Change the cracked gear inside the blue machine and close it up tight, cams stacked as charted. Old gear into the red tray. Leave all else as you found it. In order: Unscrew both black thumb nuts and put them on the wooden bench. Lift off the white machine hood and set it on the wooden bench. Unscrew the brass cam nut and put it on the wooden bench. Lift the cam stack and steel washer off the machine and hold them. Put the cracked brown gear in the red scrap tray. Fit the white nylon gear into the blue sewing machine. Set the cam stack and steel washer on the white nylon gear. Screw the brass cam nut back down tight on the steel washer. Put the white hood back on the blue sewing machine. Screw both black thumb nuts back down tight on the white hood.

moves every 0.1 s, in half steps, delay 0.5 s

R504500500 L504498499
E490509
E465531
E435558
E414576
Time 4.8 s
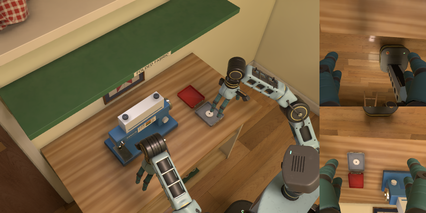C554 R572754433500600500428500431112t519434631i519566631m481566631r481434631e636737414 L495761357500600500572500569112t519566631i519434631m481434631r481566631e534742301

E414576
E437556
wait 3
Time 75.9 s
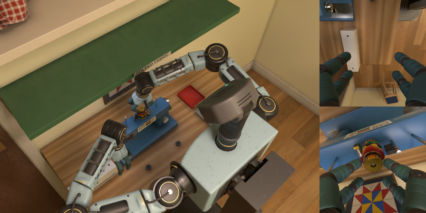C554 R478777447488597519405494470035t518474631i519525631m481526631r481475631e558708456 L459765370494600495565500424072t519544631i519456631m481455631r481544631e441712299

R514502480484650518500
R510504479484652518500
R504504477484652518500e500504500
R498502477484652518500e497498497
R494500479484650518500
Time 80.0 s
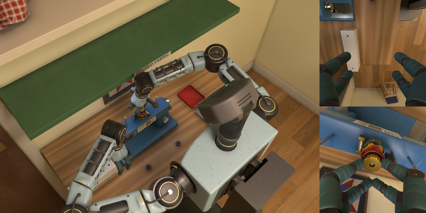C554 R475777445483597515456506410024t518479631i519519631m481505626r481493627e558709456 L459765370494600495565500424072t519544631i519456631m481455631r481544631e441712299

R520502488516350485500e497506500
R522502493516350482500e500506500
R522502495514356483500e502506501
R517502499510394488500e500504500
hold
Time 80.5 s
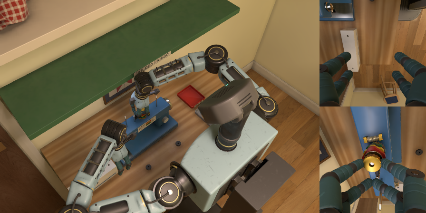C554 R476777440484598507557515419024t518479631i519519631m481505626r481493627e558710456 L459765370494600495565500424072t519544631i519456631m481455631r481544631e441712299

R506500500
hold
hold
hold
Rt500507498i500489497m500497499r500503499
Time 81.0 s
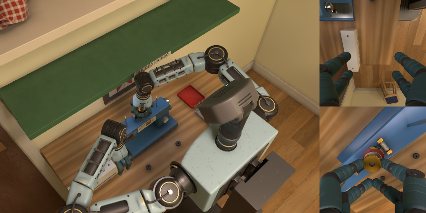C554 R480778439491600504599509505024t518480631i519519631m481505626r481493627e558711457 L459765370494600495565500424072t519544631i519456631m481455631r481544631e441712299

R503500500499502502500t500499500i500499500m500501500r500501500
R501500498499506502500t500498500i500502500m500502500r500498500
R500500500499512502500t500496500i500504500m500504500r500496500
R497498500497530503500t500495500i500505500m500511502r500489502
R494498500496554507500i500505499m500514503r500487503
R490496502492588512500t500499500i500502499m500513503r500488503
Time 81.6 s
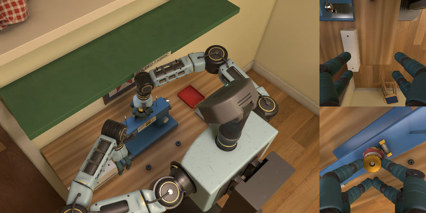C554 R480778439492600504599508515024t518479631i519520631m481506627r481493627e558711457 L459765370494600495565500424072t519544631i519456631m481455631r481544631e441712299

R486496504489618517500m500509502r500491502e500498500
R485496508486638517500m500506501e497494497
R487496512484646518500m500504501e497492497
R489496517484650518500i500500501r500498501e500488497
R492496519484650518500
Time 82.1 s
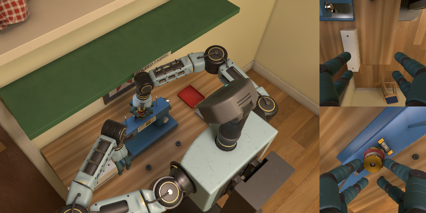C554 R479778439490599504599510495036t518474631i519526631m481517629r481482629e558711457 L459765370494600495565500424072t519544631i519456631m481455631r481544631e441712299

R496496520484650518500
R500496521484650518500
R506496521486650520500e497494497
R510496519486650520500e500490497
R516496519486652520500e500488497
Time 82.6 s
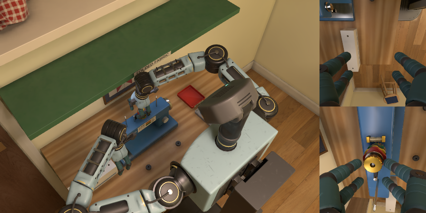C554 R476777441483598508551515415035t518474631i519526631m481525631r481475631e558710456 L459765370494600495565500424072t519544631i519456631m481455631r481544631e441712299

R518498516483652520500e497494497
R521500513483652520500e498498499
R523500510484650518500e498500499
R526502504484650518500e498498499
R525502498484650518500e498500499
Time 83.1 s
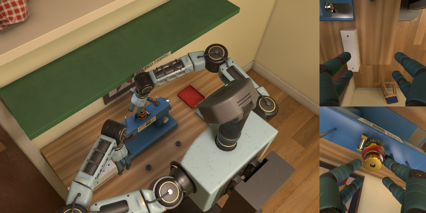C554 R476777446483597516450506414035t518474631i519526631m481525631r481475631e558709456 L459765370494600495565500424072t519544631i519456631m481455631r481544631e441712299

R524502494484650518500e498500499
R523502491484650518500e500502500
R520502486484652518500e500502500
R517502483484652518500e496504499
R513502479484652518500e496506499
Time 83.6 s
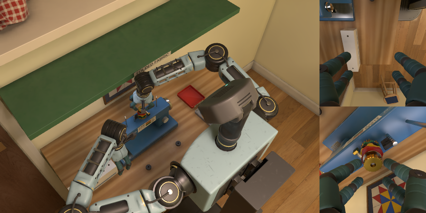C554 R480777448490598520401490502035t518474631i519526631m481525631r481475631e558708456 L459765370494600495565500424072t519544631i519456631m481455631r481544631e441712299

R508502478484650518500e497508500
R504502477484650518500e500502500
R500502479484650518500
R496500480484650518500
R493500481486644517500
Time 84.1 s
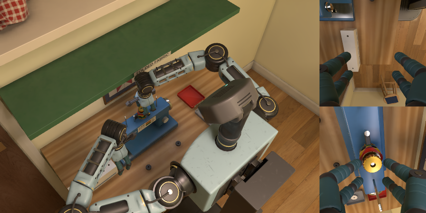C554 R483778445497599516456485588035t518474631i519526631m481525631r481475631e558708456 L459765370494600495565500424072t519544631i519456631m481455631r481544631e441712299

R493500486490604512500e498502499
R498500493494558508500e498498499
hold
R503498500
hold
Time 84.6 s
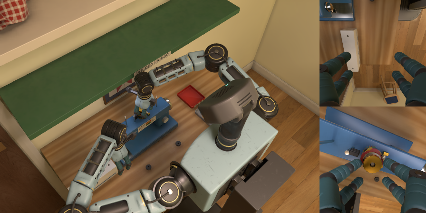C554 R483778441497600508556496583035t518474631i519526631m481525631r481475631e558708456 L459765370494600495565500424072t519544631i519456631m481455631r481544631e441712299

hold
R503498500t500504501i500494500m500496501r500505500
R503498500500496500500
R503498500500492500500t500505500i500494500m500496500r500505500
R504498501501486498500t500506500i500495500m500494500r500505500
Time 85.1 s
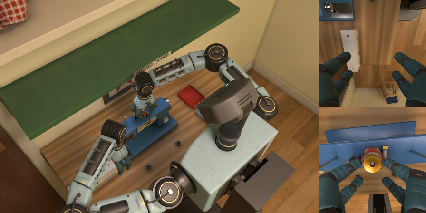C554 R482778440495600505582501558035t518474631i519526631m481525631r481475631e558708456 L459765370494600495565500424072t519544631i519456631m481455631r481544631e441712299

R506498502503470497500t500504498i500494498m500495498r500505498
R509498505505448494500t500508497i500486495m500488496r500511496
R512498510509412489500t500512495i500479491m500483493r500516493
R513498516513382485500t500512496i500479491r500515494e497498497
R510496519514362483500t500513496i500478492m500490496e497498497
R507496522517354483500e497496497
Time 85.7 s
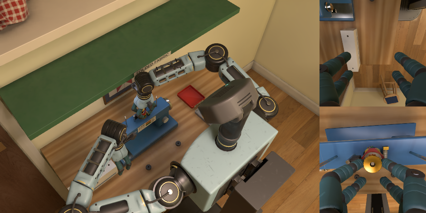C554 R482778440495600505578501562026t518479632i519521632m481520631r481481631e558708456 L459765370494600495565500424072t519544631i519456631m481455631r481544631e441712299

R503494521517350483500i500478491r500505498e498498499
R497494521516350482500e497498497
R493496520516350482500e497498497
R490496518516350482500e497498497
R485496514517350483500e498498499
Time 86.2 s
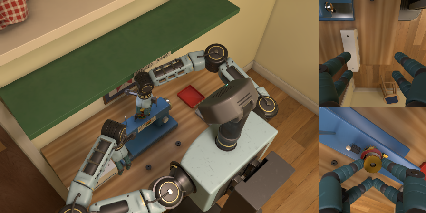C554 R484778442498599510520491598024t518480630i519520631m481506626r481494626e558709456 L459765370494600495565500424072t519544631i519456631m481455631r481544631e441712299

R482496511517348483500e498498499
R481496507517348483500
R480496502517350483500
R481496497517350483500e502504501
R482498493516350482500e500502500
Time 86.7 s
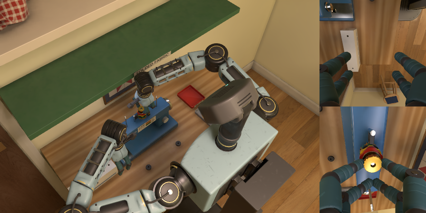C554 R482777446496598518424485564024t518480630i519520632m481506626r481494626e558708456 L459765370494600495565500424072t519544631i519456631m481455631r481544631e441712299

R483498489516350482500e500502500
R487498484516350482500e500502500
R492500482514348483500e503506503
R496500480514348483500e499510502
R500502479517348483500e499510502
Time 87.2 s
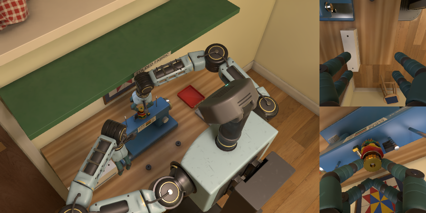C554 R478776447487597520407495464023t518480631i519519631m481506626r481494626e558708456 L459765370494600495565500424072t519544631i519456631m481455631r481544631e441712299

R504502480517350483500e497510500
R508502481517350483500e497510500
R513502482517350483500e497510500
R517502486516348482500e497510500
R520504488516348482500e500504500
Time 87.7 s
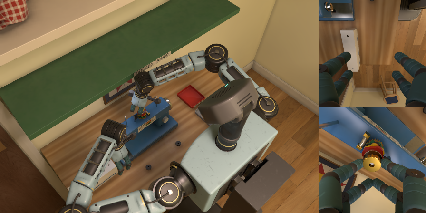C554 R475777444482598512486510401023t519479631i519519631m481506626r481494626e558709456 L459765370494600495565500424072t519544631i519456631m481455631r481544631e441712299

R522502493516348482500
R522502495516356485500
R517502499511396491500
R510500501505442494500
hold
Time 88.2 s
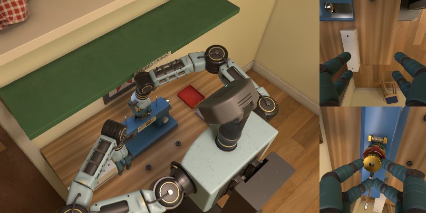C554 R477777439485599505580515441024t519480631i519519631m481506626r481494626e558711457 L459765370494600495565500424072t519544631i519456631m481455631r481544631e441712299

R503500500
hold
hold
Rt500507498i500489497m500497499r500503499
R501500498502502501500t500501500i500501500m500501500r500501500
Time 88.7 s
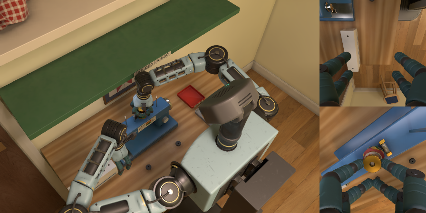C554 R480778439491600503599508514024t518480631i519519631m481506626r481494626e558712457 L459765370494600495565500424072t519544631i519456631m481455631r481544631e441712299

R501500498500506503500t500498500i500502500m500502500r500498500
R500500500499512502500t500495500i500503500m500504500r500496500
R499500502496530505500t500493500i500505500m500510502r500489502
R496498502495554506500t500496500m500513503r500487503e498498499
R490498502491588511500t500499500i500502500m500513504r500487504
R486496504488618514500m500509503r500491503e501492498
R485496508486638517500m500506502r500494502e497492497
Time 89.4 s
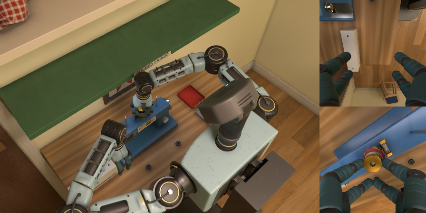C554 R480778439491600504599508514027t518479631i519522631m481508627r481493627e558712457 L459765370494600495565500424072t519544631i519456631m481455631r481544631e441712299

R485494511484646518500e497492497
R490494515484650518500r500498500e497492497
R493496518484650518500e497494497
R496496520484652518500m500501500r500499500e500490497
R500496521484652518500
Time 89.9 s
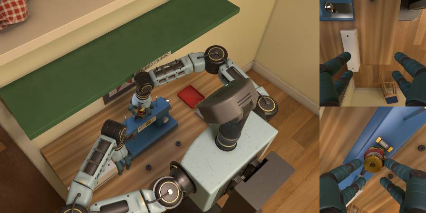C554 R478778439488599504595513471036t518474631i519526631m481522630r481478630e558712457 L459765370494600495565500424072t519544631i519456631m481455631r481544631e441712299

R505496522486652520500
R510496522486650520500
R516498519486650520500e497494497
R518498516484650518500e495494496
R522500511484650518500e495494496
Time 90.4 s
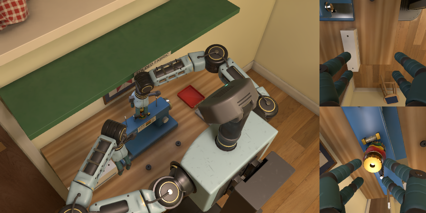C554 R475777442482598510521513403036t518474631i519526631m481525631r481475631e558710456 L459765370494600495565500424072t519544631i519456631m481455631r481544631e441712299

R523500507484650518500e497496497
R524500502484652518500e498500499
R526500501484652518500e498500499
R525502495484652518500e498500499
R523502491484650518500e500502500
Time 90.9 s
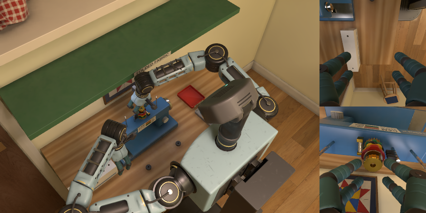C554 R477776447485597518425501434036t518474631i519526631m481525631r481475631e558708456 L459765370494600495565500424072t519544631i519456631m481455631r481544631e441712299

R520502486484650518500e500502500
R517502483484650518500e497506500
R513502479484652518500e496504499
R508502478484652518500e496504499
R504502477484650518500e496504499
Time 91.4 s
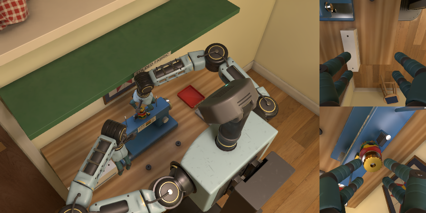C554 R481777447493598519407487534036t518474631i519526631m481525631r481475631e558708456 L459765370494600495565500424072t519544631i519456631m481455631r481544631e441712299

R500502479484650518500e497506500
R494502479484650518500e500502500
R492500482486644517500e498500499
R493500486490604512500
R498498493494558508500
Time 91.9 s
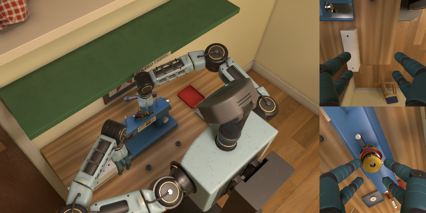C554 R484777444498599513486487598036t518474631i519526631m481525631r481475631e558708456 L459765370494600495565500424072t519544631i519456631m481455631r481544631e441712299

hold
hold
R503500500500502500500
hold
hold
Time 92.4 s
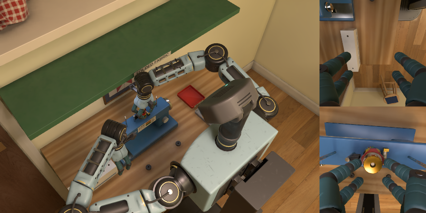C554 R482778440495600506576500565036t518474631i519526631m481525631r481475631e558708456 L459765370494600495565500424072t519544631i519456631m481455631r481544631e441712299

hold
R503498500500498500500t500505500i500494500m500494500r500505500
R506496500500496500500
R506496500500492500500t500505500i500494500r500505500
R504498501501486498500t500505500i500494500m500495500r500505500
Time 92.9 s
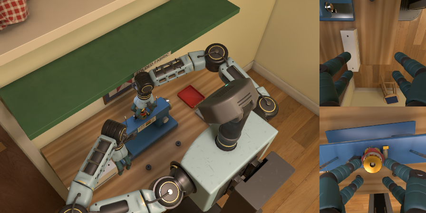C554 R482778440495600505582501557036t518474631i519526631m481525631r481475631e558708456 L459765370494600495565500424072t519544631i519456631m481455631r481544631e441712299

R506498502503468497500t500504499i500493498m500493498r500506498
R509498505505446494500t500509497i500486495m500487495r500512496
R512498510511412491500t500512495i500479491m500483492r500517493
R513498516513382488500m500487494r500513494e498498499
R510496519516362485500t500514495i500478491m500490496r500510496e497496497
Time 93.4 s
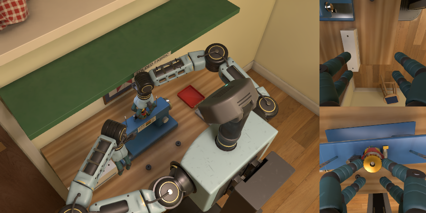C554 R482778439495600505580501559027t518479631i519521632m481520631r481480631e558708456 L459765370494600495565500424072t519544631i519456631m481455631r481544631e441712299

R507496522516354482500m500494498e497498497
R502494523516352482500m500494498e497498497
R497496521516350482500e497498497
R493496520517350483500e497496497
R490494518517348483500e498498499
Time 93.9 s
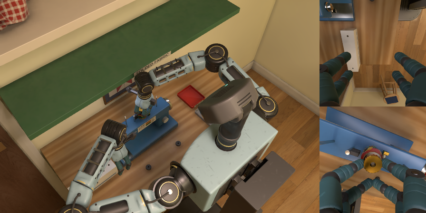C554 R484778441497600508540493592024t518480630i519520631m481506626r481493626e558709456 L459765370494600495565500424072t519544631i519456631m481455631r481544631e441712299

R485494514517350483500e498498499
R482496511517350483500e498498499
R479496506517350483500
R480496502517348483500
R480496496517348483500
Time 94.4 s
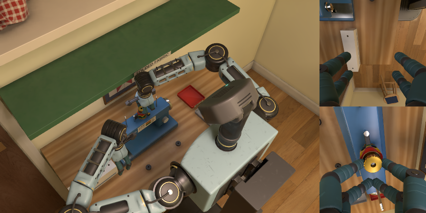C554 R483777446496599516440485579024t518481630i519520631m481506627r481494627e558708456 L459765370494600495565500424072t519544631i519456631m481455631r481544631e441712299

R481498492517348483500e502504501
R483498486516350482500e500504500
R487498484516350482500e498500499
R490500481516350482500e500504500
R494500479517350483500e497508500
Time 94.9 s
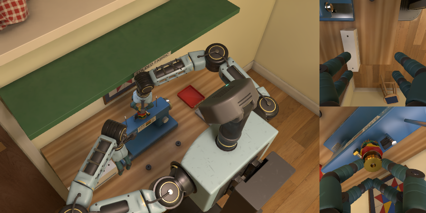C554 R479776448489597520402492484023t519481630i519520631m481506627r481494627e558708456 L459765370494600495565500424072t519544631i519456631m481455631r481544631e441712299

R500502479517350483500e499510502
R505502478517348483500e499510502
R510502479516348482500e502506501
R513502482516348482500
R517502486516350482500
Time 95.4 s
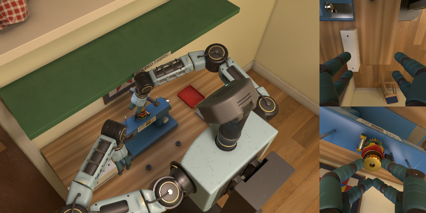C554 R475776445482597514466508406023t519480631i519519631m481506627r481494627e558708456 L459765370494600495565500424072t519544631i519456631m481455631r481544631e441712299

R520502488517350483500
R522502493516350485500e497506500
R522502495516356485500
R517502499510394488500
R511500499
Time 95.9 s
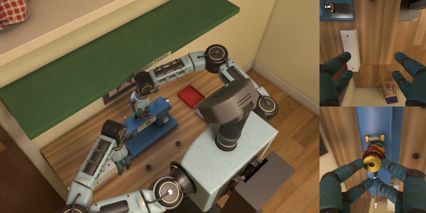C554 R476777440484599506565515426024t519480631i519519631m481506627r481494627e558710456 L459765370494600495565500424072t519544631i519456631m481455631r481544631e441712299

hold
hold
hold
hold
Rt500507498i500489497m500497499r500503499
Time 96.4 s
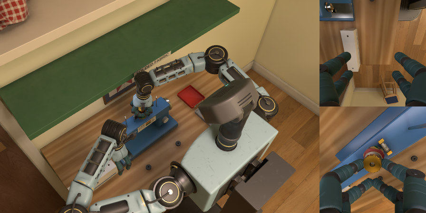C554 R480777439491600504599509510023t519480631i519520631m481506627r481494627e558711457 L459765370494600495565500424072t519544631i519456631m481455631r481544631e441712299

R503500500500502503500t500501500i500501500m500501500r500501500
R501500498500506503500t500498500i500502500m500502500r500498500
R500500500499512502500t500496500i500504500m500504500r500496500
R498498499496530505500t500493500i500505500m500511502r500489502
R494498500495554506500t500495500i500505500m500514503r500487503e497496497
R490498502491590511500t500499500i500502500m500513503r500487503
R486496504487620515500m500509502r500491502
